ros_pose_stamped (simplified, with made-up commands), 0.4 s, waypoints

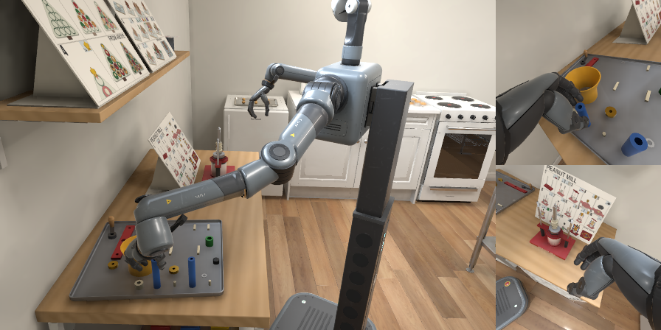R 514 -255 273, -32 13 -94, 83 51 -21, 40, tips 17 18 124, 26 75 125, 6 75 124, -15 75 121. L 343 693 93, 0 -37 -93, -100 2 -1, 34, tips 17 -22 123, 26 -71 125, 6 -72 124, -15 -73 121. Base. Camera -257 1271 739, 44 -81 -40, -87 -49 3
right_pose: {position: {x: 0.5145, y: -0.2550, z: 0.2727}, orientation: {x: -0.494, y: -0.852, z: 0.024, w: 0.173}}
right_gripper: {position: 0.0400}
right_thumb: {thumb_x: 0.0165, thumb_y: 0.0185, thumb_z: 0.1238}
right_index: {index_x: 0.0261, index_y: 0.0750, index_z: 0.1245}
right_middle: {middle_x: 0.0056, middle_y: 0.0748, middle_z: 0.1245}
right_ring: {ring_x: -0.0151, ring_y: 0.0752, ring_z: 0.1212}
left_pose: {position: {x: 0.3434, y: 0.6929, z: 0.0934}, orientation: {x: 0.687, y: -0.701, z: 0.136, w: 0.133}}
left_gripper: {position: 0.0336}
left_thumb: {thumb_x: 0.0170, thumb_y: -0.0218, thumb_z: 0.1234}
left_index: {index_x: 0.0257, index_y: -0.0713, index_z: 0.1248}
left_middle: {middle_x: 0.0056, middle_y: -0.0725, middle_z: 0.1245}
left_ring: {ring_x: -0.0149, ring_y: -0.0726, ring_z: 0.1211}
base: {forward: 0.0000, left: 0.0000, turn_left: 0.000}

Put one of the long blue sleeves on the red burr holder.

right_pose: {position: {x: 0.5138, y: -0.2554, z: 0.2729}, orientation: {x: -0.494, y: -0.852, z: 0.024, w: 0.173}}
right_gripper: {position: 0.0399}
right_thumb: {thumb_x: 0.0166, thumb_y: 0.0182, thumb_z: 0.1239}
right_index: {index_x: 0.0260, index_y: 0.0755, index_z: 0.1247}
right_middle: {middle_x: 0.0056, middle_y: 0.0745, middle_z: 0.1242}
right_ring: {ring_x: -0.0155, ring_y: 0.0755, ring_z: 0.1212}
left_pose: {position: {x: 0.3430, y: 0.6929, z: 0.0940}, orientation: {x: 0.687, y: -0.702, z: 0.135, w: 0.133}}
left_gripper: {position: 0.0262}
left_thumb: {thumb_x: 0.0170, thumb_y: -0.0256, thumb_z: 0.1234}
left_index: {index_x: 0.0248, index_y: -0.0670, index_z: 0.1248}
left_middle: {middle_x: 0.0056, middle_y: -0.0674, middle_z: 0.1245}
left_ring: {ring_x: -0.0149, ring_y: -0.0676, ring_z: 0.1211}
